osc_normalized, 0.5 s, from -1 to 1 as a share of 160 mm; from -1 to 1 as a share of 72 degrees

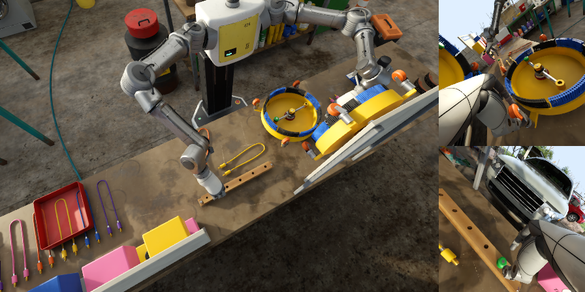R 718 -436 80, 0 0 -100, 96 26 0, 23, tips 14 23 134, 16 78 136, 7 47 80, -11 43 71. L 667 225 152, 2 -3 -100, -2 100 -3, 18, tips 14 -26 134, 17 -72 135, 7 -48 68, -11 -47 60. Base. Camera 942 -540 1024, -39 21 -90, 47 88 0

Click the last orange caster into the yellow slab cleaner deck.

[-0.001, -0.001, -0.202, 0.000, 0.003, 0.000, 0.57, 0.000, 0.000, 0.000, 0.000, 0.000, 0.000, 0.000, 0.000, 0.000, 0.000, 0.000, 0.000, -0.001, 0.002, -0.067, 0.000, 0.000, 0.000, 0.94, 0.000, 0.003, 0.000, 0.000, 0.000, 0.000, 0.000, 0.000, 0.000, 0.000, 0.000, 0.000, 0.000, 0.000, 0.000]
